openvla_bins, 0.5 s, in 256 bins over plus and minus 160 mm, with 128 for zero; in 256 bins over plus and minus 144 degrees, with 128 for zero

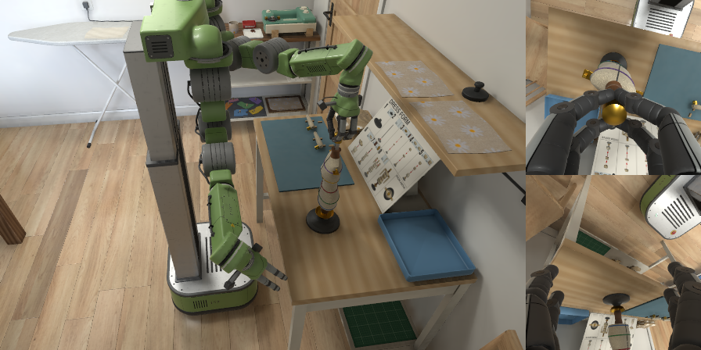R -5 274 1087, 29 36 88, -75 -49 45, 126, tips 18 -74 147, 18 74 147, -18 74 147, -18 -74 147. L 236 -119 1137, -3 77 64, -32 -61 72, 0, tips 20 7 144, 18 -5 144, -18 -5 144, -18 8 145. Base. Camera 1049, 1 -75 -67

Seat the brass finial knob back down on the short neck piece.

128 128 128 128 128 128 255 128 128 128 128 128 128 128 128 128 128 128 128 122 134 121 130 129 127 0 128 128 128 128 128 128 128 128 128 128 128 128 128 128 128
